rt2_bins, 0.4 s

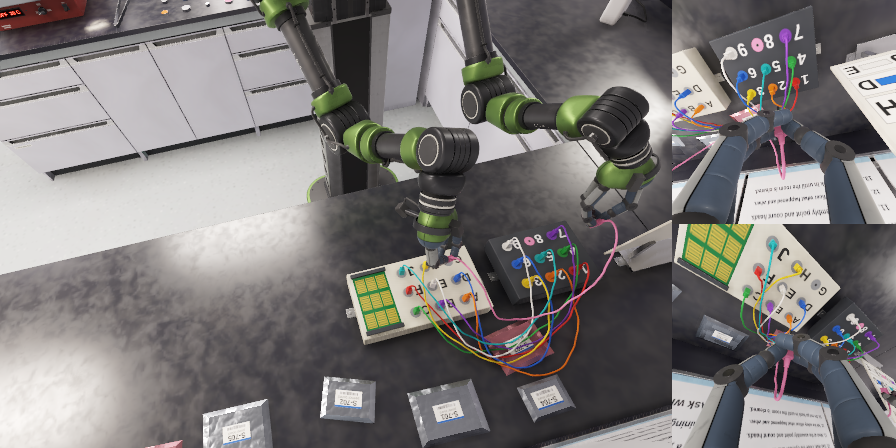R 705 -22 247, 18 25 -95, -66 75 7, 0, tips 0 -5 144, 12 -1 144, -12 15 147. L 709 313 248, 24 -5 -97, 36 93 4, 0, tips 0 5 144, 12 0 144, -12 -15 147. Base. Camera 969 -274 920, -51 8 -86, 25 97 -6

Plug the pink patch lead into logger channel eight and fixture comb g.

0 162 162 105 128 137 128 255 128 134 122 128 122 124 128 122 123 161 110 105 128 136 128 255 128 119 120 128 135 123 128 136 122 128 128 128
